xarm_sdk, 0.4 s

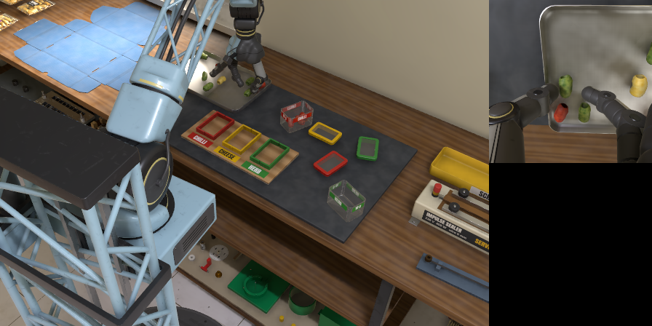R 787 175 55, -1 -3 -100, 15 99 -3, 31, tips 0 -28 176, 30 117 164, 0 26 178, -30 125 157. Base. Camera -445 -563 1119, 61 37 -70, 52 -86 0
arm.set_servo_cartesian([787.0, 175.3, 54.8, -178.4, -0.2, 171.2])
arm.set_gripper_position(171)
arm.move_thumb(0.0, -28.2, 176.1)
arm.move_index(30.3, 117.0, 163.7)
arm.move_middle(0.0, 25.7, 178.0)
arm.move_ring(-30.3, 124.7, 156.9)
base.move(0.0, 0.0, 0.0)

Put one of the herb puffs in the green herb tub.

arm.set_servo_cartesian([788.1, 182.4, 42.0, -178.5, -0.2, 171.2])
arm.set_gripper_position(169)
arm.move_thumb(0.0, -28.3, 176.1)
arm.move_index(30.3, 124.3, 157.9)
arm.move_middle(0.0, 25.8, 177.9)
arm.move_ring(-30.3, 124.2, 157.5)
base.move(0.1, 0.0, 0.0)
